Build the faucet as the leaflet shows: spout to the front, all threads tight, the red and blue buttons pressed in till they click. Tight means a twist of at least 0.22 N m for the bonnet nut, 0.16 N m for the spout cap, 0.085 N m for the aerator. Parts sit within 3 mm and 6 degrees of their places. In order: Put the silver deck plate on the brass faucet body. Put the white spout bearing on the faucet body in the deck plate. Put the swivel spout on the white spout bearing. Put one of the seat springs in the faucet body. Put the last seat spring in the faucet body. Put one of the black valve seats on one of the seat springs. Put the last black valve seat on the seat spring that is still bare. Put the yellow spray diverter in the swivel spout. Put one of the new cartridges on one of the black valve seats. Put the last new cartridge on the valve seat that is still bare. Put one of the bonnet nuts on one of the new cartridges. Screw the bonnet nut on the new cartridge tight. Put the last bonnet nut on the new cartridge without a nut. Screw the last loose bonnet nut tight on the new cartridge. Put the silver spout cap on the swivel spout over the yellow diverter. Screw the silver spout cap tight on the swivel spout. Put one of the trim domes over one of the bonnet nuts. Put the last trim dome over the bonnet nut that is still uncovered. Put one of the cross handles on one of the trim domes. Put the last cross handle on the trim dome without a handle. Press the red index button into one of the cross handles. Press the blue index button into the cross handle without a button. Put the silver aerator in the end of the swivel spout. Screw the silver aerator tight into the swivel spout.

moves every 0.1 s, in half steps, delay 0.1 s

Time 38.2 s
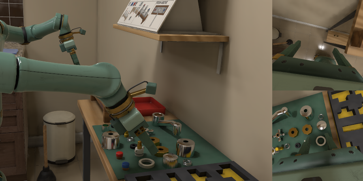C515 R514589429555582518530500405048e419531390 L434572618532594509528499404110e358541652

R499500498501500502500
hold
R500498500
hold
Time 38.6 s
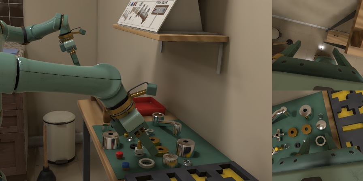C515 R514589428554582518530501405048e420531390 L434572618532594509528499404110e358541652

hold
hold
R498506499
R496516495499502498500
R496526493
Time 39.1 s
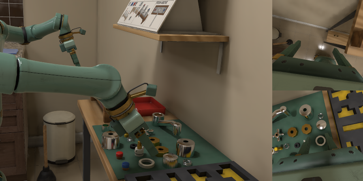C515 R514590428554582518530500405048e420531390 L434572618533594509528499404110e358541652

R493532492
R496530495
R499522496
R498510501
